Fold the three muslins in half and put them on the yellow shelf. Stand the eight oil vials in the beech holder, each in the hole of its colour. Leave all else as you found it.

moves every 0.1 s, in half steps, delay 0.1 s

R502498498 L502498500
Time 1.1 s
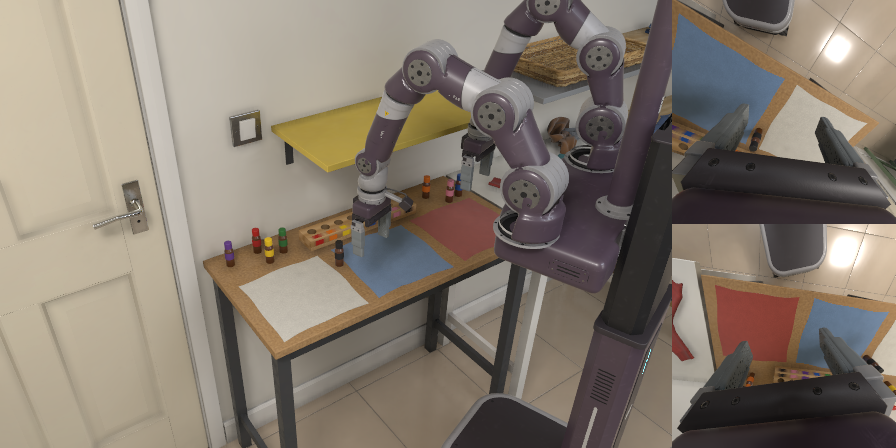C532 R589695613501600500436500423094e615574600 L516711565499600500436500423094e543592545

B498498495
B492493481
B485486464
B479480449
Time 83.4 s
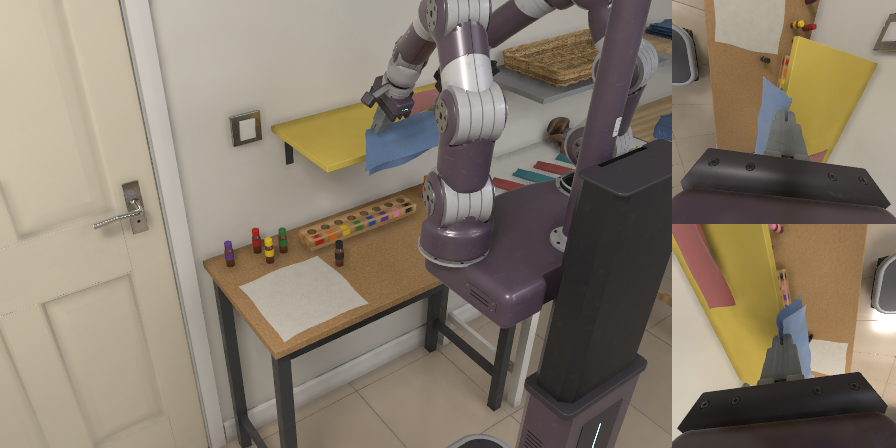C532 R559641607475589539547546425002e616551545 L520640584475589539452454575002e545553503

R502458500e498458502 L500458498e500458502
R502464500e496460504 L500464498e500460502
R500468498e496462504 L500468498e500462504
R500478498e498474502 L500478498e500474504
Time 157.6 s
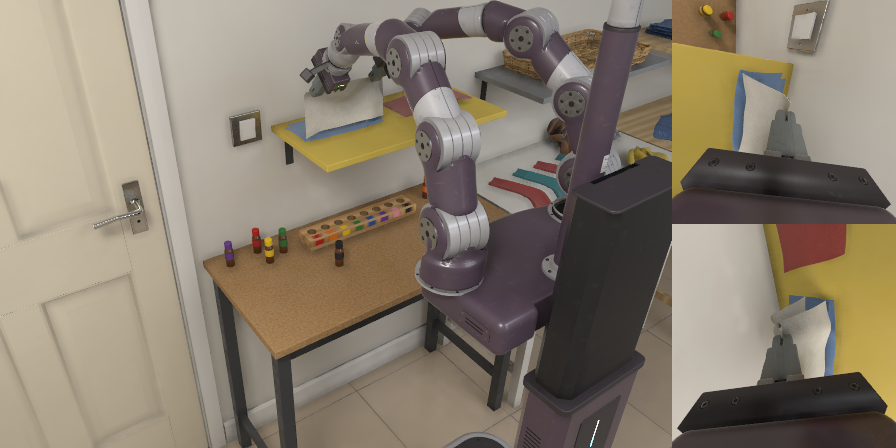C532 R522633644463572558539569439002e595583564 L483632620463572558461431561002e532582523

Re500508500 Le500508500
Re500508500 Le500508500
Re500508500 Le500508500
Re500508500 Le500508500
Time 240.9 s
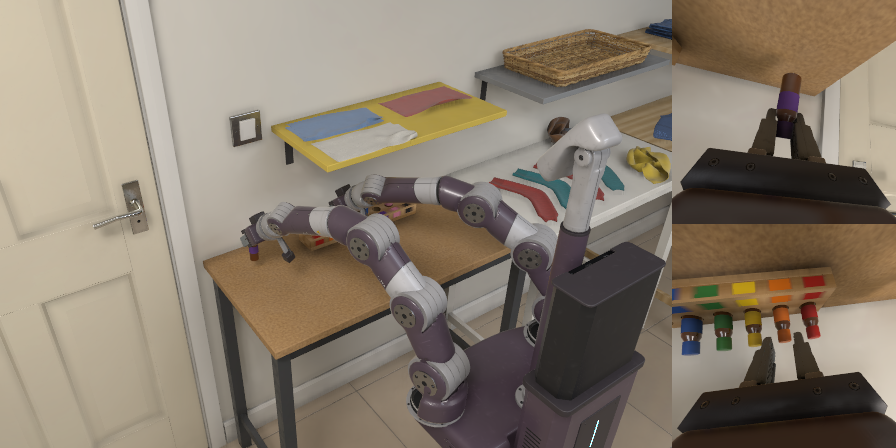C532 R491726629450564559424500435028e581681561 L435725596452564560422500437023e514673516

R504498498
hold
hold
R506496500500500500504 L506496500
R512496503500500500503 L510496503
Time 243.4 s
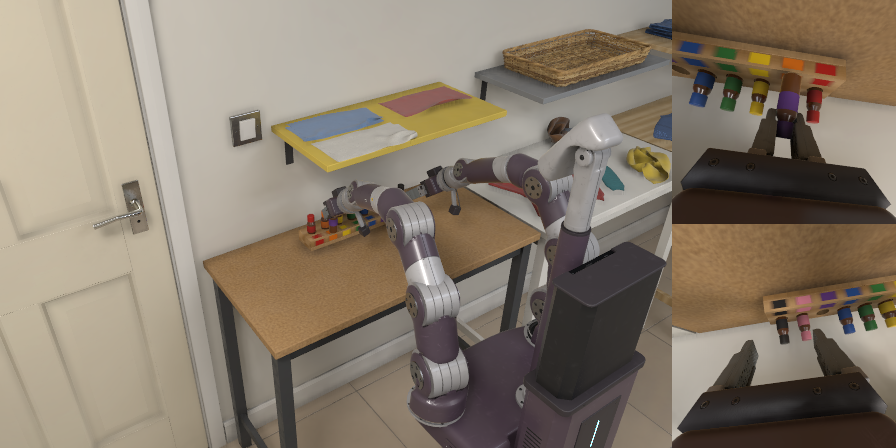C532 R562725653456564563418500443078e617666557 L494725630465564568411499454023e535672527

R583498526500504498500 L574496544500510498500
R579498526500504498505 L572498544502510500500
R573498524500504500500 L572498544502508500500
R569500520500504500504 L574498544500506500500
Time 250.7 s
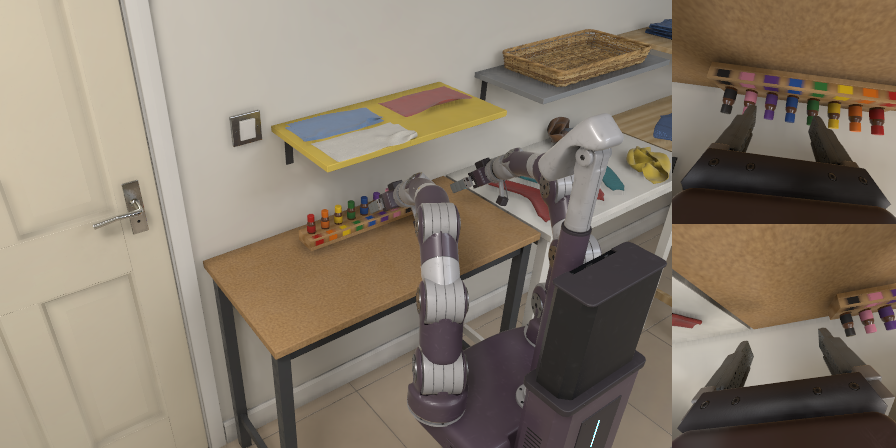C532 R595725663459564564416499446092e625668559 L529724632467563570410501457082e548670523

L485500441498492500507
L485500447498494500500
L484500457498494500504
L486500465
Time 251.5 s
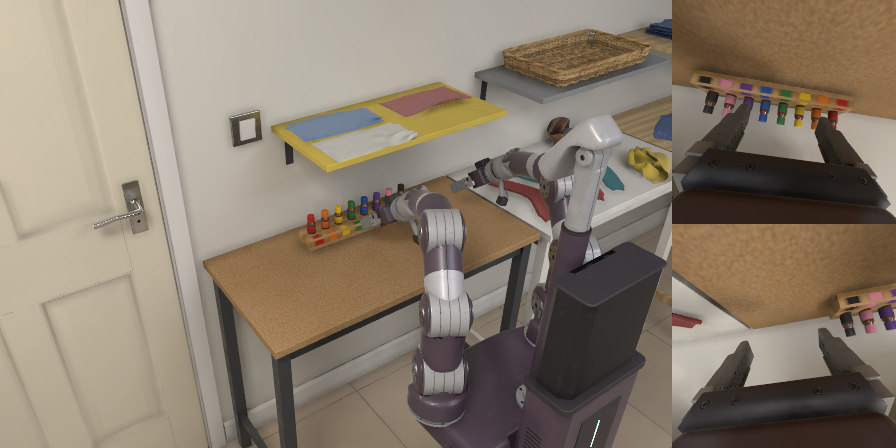C532 R595725662459564564416499446092e625668559 L524724615462564567413500451093e547666511

hold
hold
hold
hold
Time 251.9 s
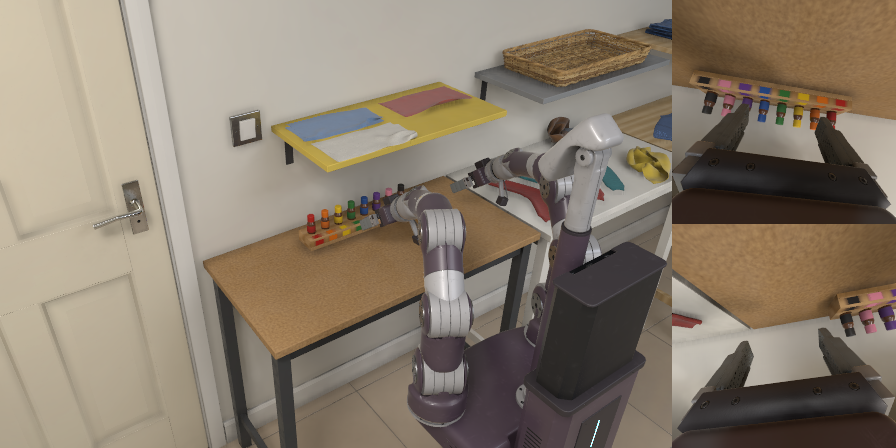C532 R595725663459564564416499446092e625668559 L524724615462564567413500451093e547666511

hold
hold
hold
hold
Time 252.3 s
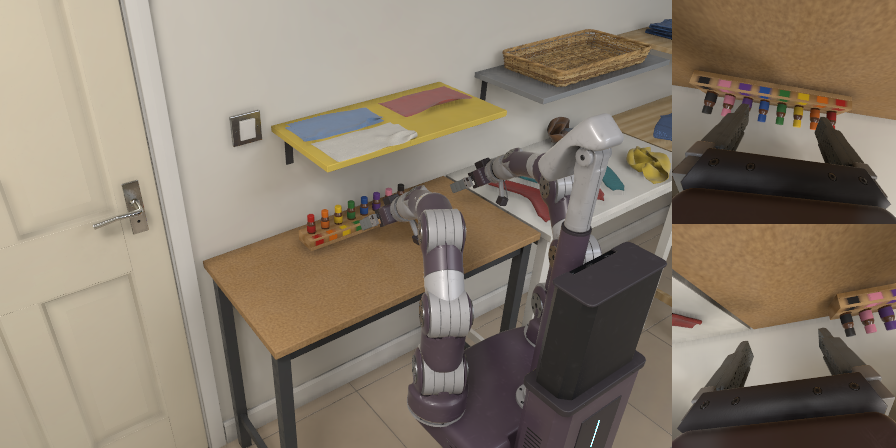C532 R595725663459564564416499446092e625668559 L524724615462564567413500451093e547666511

done
